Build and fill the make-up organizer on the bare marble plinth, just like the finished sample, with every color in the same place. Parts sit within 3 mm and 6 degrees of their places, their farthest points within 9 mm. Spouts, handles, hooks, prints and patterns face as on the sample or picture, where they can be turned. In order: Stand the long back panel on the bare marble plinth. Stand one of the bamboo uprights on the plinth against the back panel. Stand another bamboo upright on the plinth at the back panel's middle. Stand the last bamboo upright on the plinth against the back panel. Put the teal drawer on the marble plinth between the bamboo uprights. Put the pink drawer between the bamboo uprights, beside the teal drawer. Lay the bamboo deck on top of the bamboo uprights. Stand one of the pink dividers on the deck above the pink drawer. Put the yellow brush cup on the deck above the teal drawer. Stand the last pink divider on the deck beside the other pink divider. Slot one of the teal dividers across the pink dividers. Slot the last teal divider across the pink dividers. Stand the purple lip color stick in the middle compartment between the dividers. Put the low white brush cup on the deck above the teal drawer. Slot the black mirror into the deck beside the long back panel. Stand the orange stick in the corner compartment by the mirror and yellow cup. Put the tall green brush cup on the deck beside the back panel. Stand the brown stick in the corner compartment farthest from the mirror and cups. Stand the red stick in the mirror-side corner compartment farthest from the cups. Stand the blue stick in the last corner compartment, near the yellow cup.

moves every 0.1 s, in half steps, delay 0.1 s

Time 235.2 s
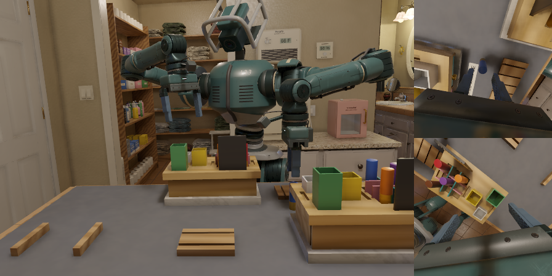C511 R475529479508599493432500427110e428485545 L554564444499600500508500600041e622495475

R391502520506476508500
R391504520504478509500
R395508519504478509500
R415520515506482508500
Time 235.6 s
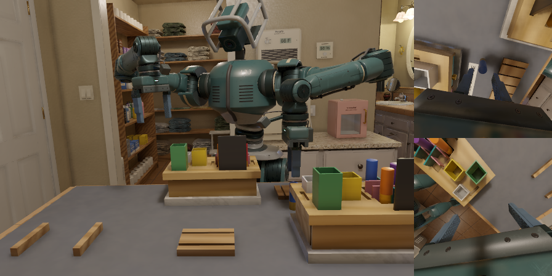C511 R452530483503600498445500416110e420488553 L554564444499600500508500600041e622495475

R438530510504486505500
R469522505
R490508503500498503500
hold
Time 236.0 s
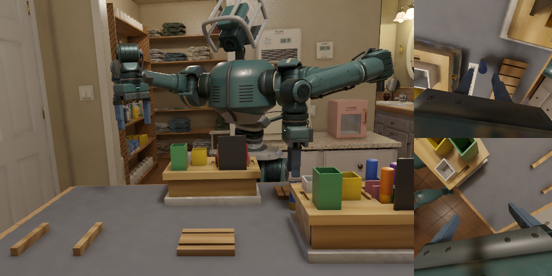C511 R441534485500600500452500412110e418490556 L554564444499600500508500600041e622495475

hold
L500512500
L500526500
L500540500
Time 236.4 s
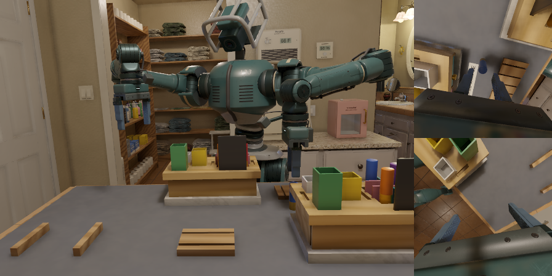C511 R441534486499600500452500412110e418490556 L554565444499600500508500600041e622496475

L500542500
L500538500
L500530500
L500520500
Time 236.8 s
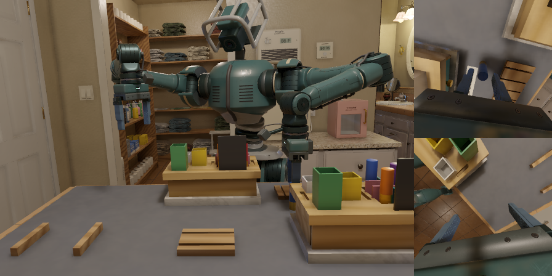C511 R441534486499600500452500412110e418490556 L554574444499600500508500600041e621499474

L500510500
hold
hold
L500500500500500500460
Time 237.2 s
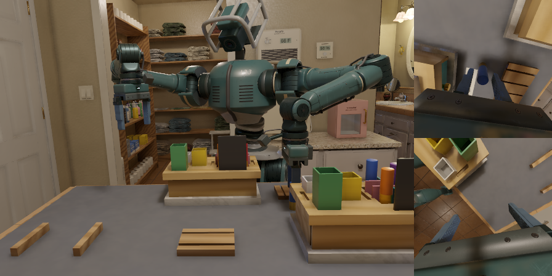C511 R441534486499600500452500412110e418490556 L554576444499600500508500600041e621499474

hold
hold
hold
hold
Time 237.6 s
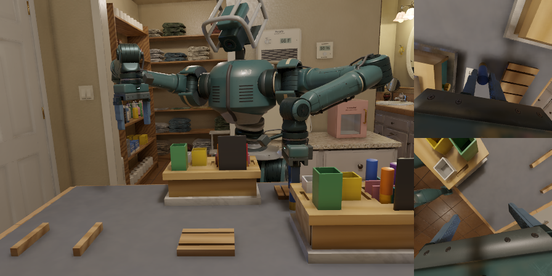C511 R441534486499600500452500412110e418490556 L554576444499600500508500600022e621499474

hold
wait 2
L498472501
L495442504
L486416515
